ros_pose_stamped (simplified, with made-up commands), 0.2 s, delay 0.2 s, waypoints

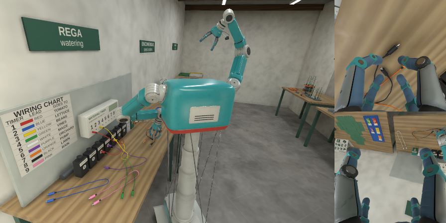R 287 -183 817, 57 28 -77, -26 95 15, 126, tips 0 -73 123, 72 0 123, 0 72 123, -72 0 123. L 256 223 78, 10 22 -97, -76 64 7, 41, tips 0 28 123, 27 0 123, 0 -27 123, -27 0 123. Base. Camera -937 465 777, 89 -26 -36, -26 -96 5
right_pose: {position: {x: 0.2866, y: -0.1833, z: 0.8168}, orientation: {x: -0.098, y: 0.936, z: 0.115, w: 0.318}}
right_gripper: {position: 0.1261}
right_thumb: {thumb_x: 0.0000, thumb_y: -0.0726, thumb_z: 0.1232}
right_index: {index_x: 0.0724, index_y: 0.0000, index_z: 0.1233}
right_middle: {middle_x: 0.0000, middle_y: 0.0724, middle_z: 0.1233}
right_ring: {ring_x: -0.0724, ring_y: 0.0000, ring_z: 0.1233}
left_pose: {position: {x: 0.2556, y: 0.2232, z: 0.0776}, orientation: {x: -0.416, y: 0.902, z: 0.078, w: 0.090}}
left_gripper: {position: 0.0414}
left_thumb: {thumb_x: 0.0000, thumb_y: 0.0277, thumb_z: 0.1231}
left_index: {index_x: 0.0273, index_y: 0.0000, index_z: 0.1231}
left_middle: {middle_x: 0.0000, middle_y: -0.0271, middle_z: 0.1232}
left_ring: {ring_x: -0.0269, ring_y: 0.0000, ring_z: 0.1232}
base: {forward: 0.0000, left: 0.0000, turn_left: 0.000}

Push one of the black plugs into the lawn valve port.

right_pose: {position: {x: 0.2862, y: -0.1837, z: 0.8168}, orientation: {x: -0.098, y: 0.936, z: 0.115, w: 0.318}}
left_pose: {position: {x: 0.2582, y: 0.2240, z: 0.0726}, orientation: {x: -0.645, y: 0.755, z: 0.059, w: 0.105}}
left_gripper: {position: 0.0424}
left_thumb: {thumb_x: 0.0000, thumb_y: 0.0278, thumb_z: 0.1231}
left_index: {index_x: 0.0269, index_y: 0.0000, index_z: 0.1233}
left_middle: {middle_x: 0.0000, middle_y: -0.0270, middle_z: 0.1234}
left_ring: {ring_x: -0.0270, ring_y: 0.0000, ring_z: 0.1232}
base: {forward: 0.0000, left: 0.0000, turn_left: 0.001}
